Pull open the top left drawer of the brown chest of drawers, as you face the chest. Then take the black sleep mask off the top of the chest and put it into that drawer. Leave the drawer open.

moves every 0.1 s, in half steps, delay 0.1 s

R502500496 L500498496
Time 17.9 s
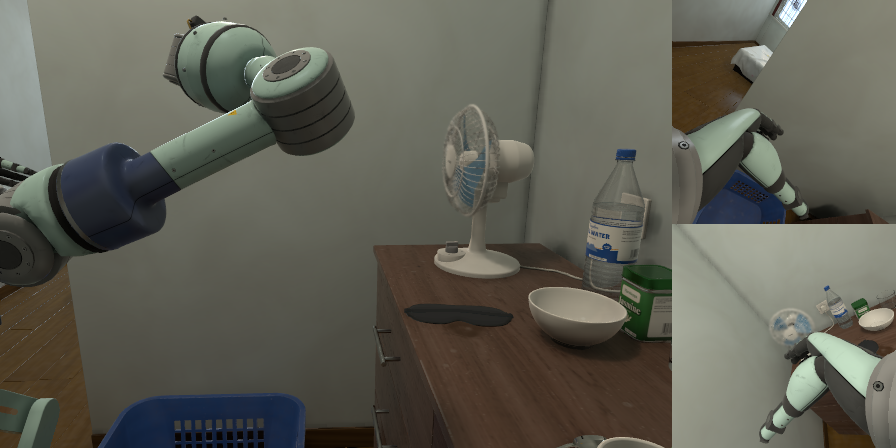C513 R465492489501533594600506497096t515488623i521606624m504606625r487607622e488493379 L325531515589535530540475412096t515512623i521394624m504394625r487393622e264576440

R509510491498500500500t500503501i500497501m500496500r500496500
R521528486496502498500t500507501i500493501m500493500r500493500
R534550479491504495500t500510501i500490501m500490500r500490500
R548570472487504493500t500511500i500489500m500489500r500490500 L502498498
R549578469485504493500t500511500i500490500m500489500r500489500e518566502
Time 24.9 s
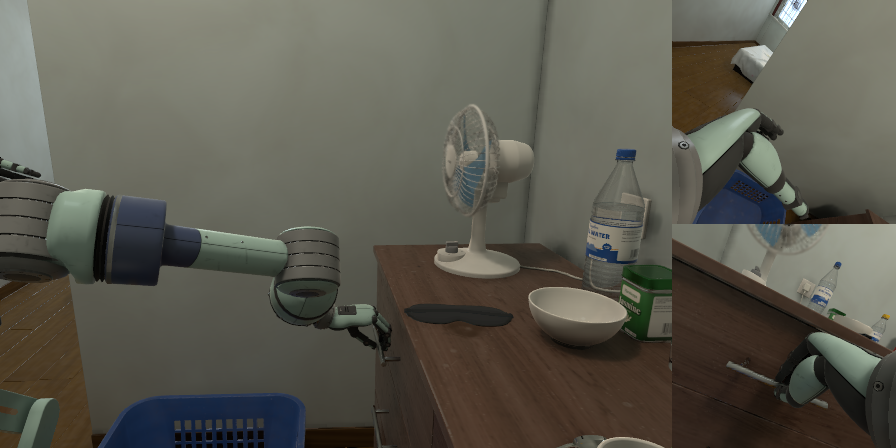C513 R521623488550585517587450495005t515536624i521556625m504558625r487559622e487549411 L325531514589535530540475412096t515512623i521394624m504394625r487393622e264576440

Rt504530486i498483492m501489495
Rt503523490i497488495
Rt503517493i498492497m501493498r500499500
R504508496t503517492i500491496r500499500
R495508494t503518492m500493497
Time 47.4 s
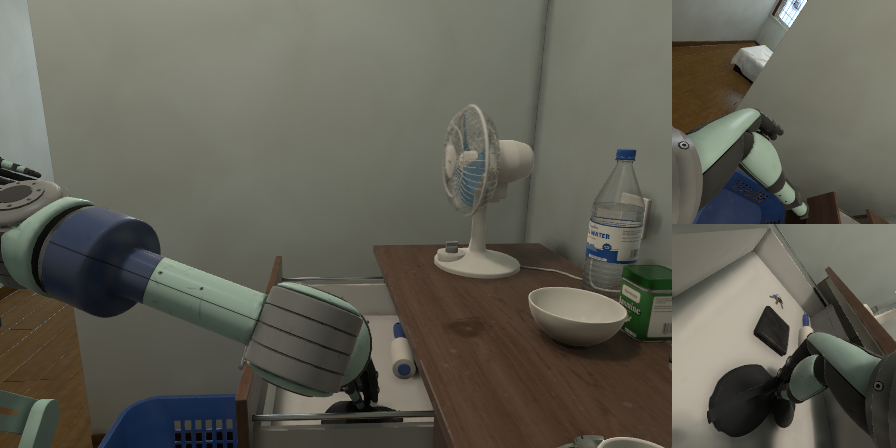C513 R509632448531595499523494597000t513536625i522551626m504552626r487548622e489548350 L325531515589535530540475412096t515512623i521394624m504394625r487393622e264576441

Rt502490499i499519501m500514500r500514500
Rt502489499i499520499m500511500r500512500
R500500498t501494500i499508499m500505500r501506500
Rt500499500i500500499
Ri500496499
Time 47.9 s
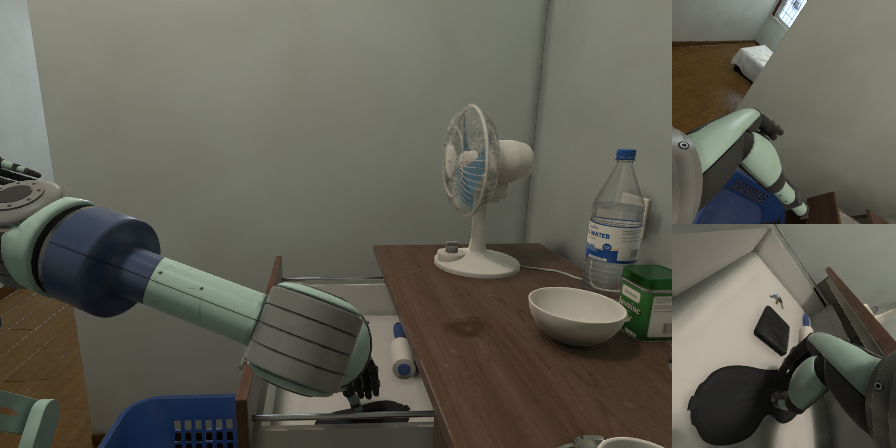C513 R509632448531595499523494597028t515526624i521570626m504567625r487567622e489548350 L325531515589535530540475412096t515512623i521394624m504394625r487393622e264576441

R500488498t500497500i500501500m500503500r500504500
R500472498t500493500i500506500m500507500r500507500
R498450496t500490500i500509500m500509500r500509500e504484504
R498432496t500493500m500507500r500507500
R500414496
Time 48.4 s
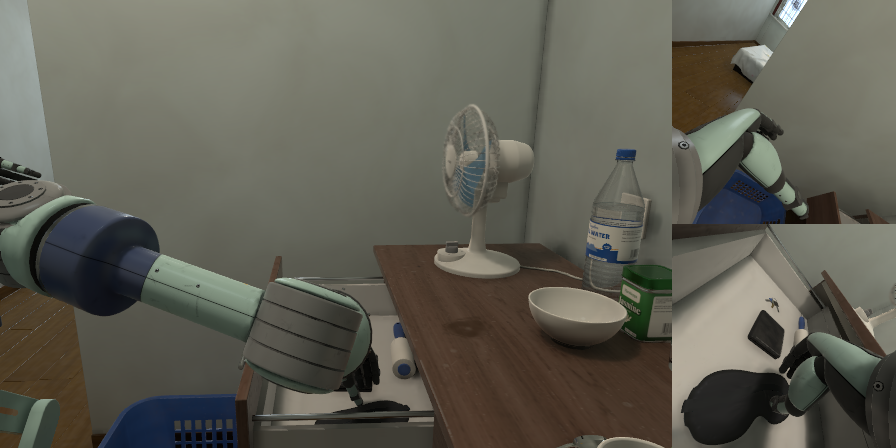C513 R509625448531595499523493597040t515519624i521575625m504574625r488575622e489546348 L325531515589535530540475412096t515512623i521394624m504394625r487393622e264576441

R500400498e506466497
R498392498e504472496
R496390498e502482496
R492390497t500496500i500503500m500503500r500503500e504480504
R488390497t500493500i500507500m500507500r500507500e507482509
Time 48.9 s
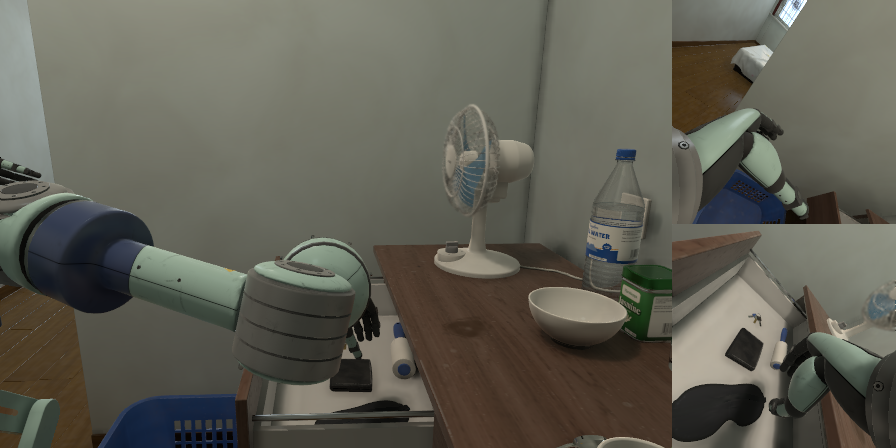C513 R508598448531595499523493597045t515517624i521577625m504577625r488577622e487540342 L325531515589535530540475412096t515512623i521394624m504394625r487393622e264576441

R484400495500500502500t500490500i500510500m500510500r500510500e509486515
R480406498t500489500i500511500m500511500r500511500e510492521
R480420498t500491500i500509500m500509500r500509500e512494525
R482428498e515490529
R486448495
